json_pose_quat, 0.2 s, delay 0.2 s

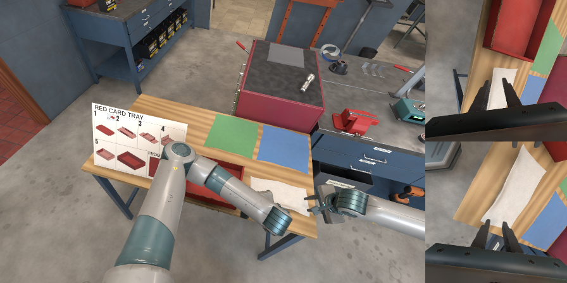R 617 -189 872, 34 5 -94, 85 42 33, 35. L 560 14 866, 55 3 -84, 75 43 51, 36. Base. Camera 181 174 1650, 62 12 -78, 29 -95 8
{"right": {"position": [0.617, -0.189, 0.872], "rotation": [0.132, 0.526, 0.832, 0.114], "gripper": 0.035}, "left": {"position": [0.560, 0.014, 0.866], "rotation": [0.233, 0.507, 0.813, 0.166], "gripper": 0.036}, "base": [0.000, 0.000, 0.000]}

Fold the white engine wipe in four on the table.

{"right": {"position": [0.650, -0.175, 0.888], "rotation": [0.065, 0.407, 0.910, 0.043], "gripper": 0.039}, "left": {"position": [0.564, -0.005, 0.878], "rotation": [0.227, 0.381, 0.890, 0.110], "gripper": 0.040}}
